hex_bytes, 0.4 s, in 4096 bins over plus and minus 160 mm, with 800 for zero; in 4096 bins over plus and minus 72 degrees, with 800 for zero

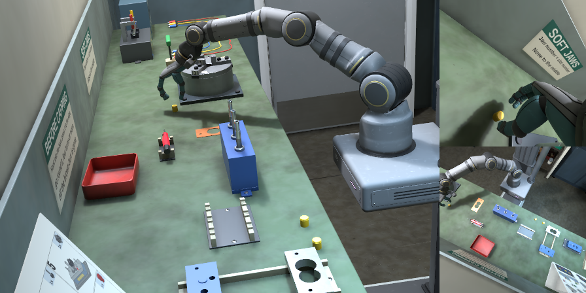R -212 636 1739, 0 100 0, -94 0 35, 38, tips 13 14 104, 17 65 105, 4 65 106. Base. Camera 685, -5 42 90, 99 11 0

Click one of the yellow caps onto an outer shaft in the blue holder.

80C7F98E38018007F0A8B8018408018007BE8017FF7BF7F8800800800
